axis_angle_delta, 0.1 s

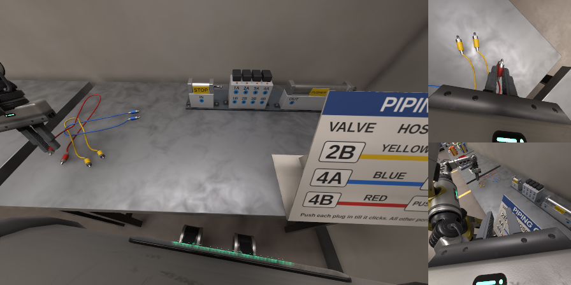R 255 -335 402, 30 83 -47, 94 -34 0, 28. L 283 517 60, -30 -17 -94, -54 84 2, 12. Base. Head 8 53. Camera 113 10 400, 59 8 -80, 14 -99 0

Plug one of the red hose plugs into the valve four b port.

right position: 0.0 0.0 0.0
left position: 1.3 -3.9 0.8; rotation: 0.09 0.10 0.99 9.6; gripper: 0.0
base: 0.0 0.0 0.0
